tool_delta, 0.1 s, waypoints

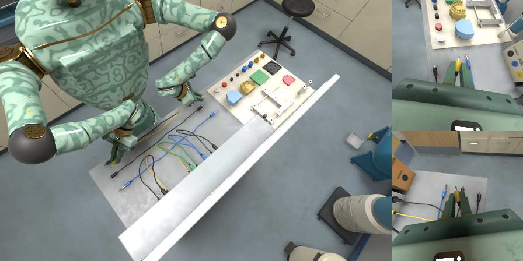R -290 744 210, -34 69 -64, -90 -3 44, 12. L 49 743 514, 67 70 25, 35 -1 -94, 12. Base. Camera 855, 4 91 42, 100 -4 0

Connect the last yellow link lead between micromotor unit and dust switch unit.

R498437458529503466488 L521550500468500531488 B500500500
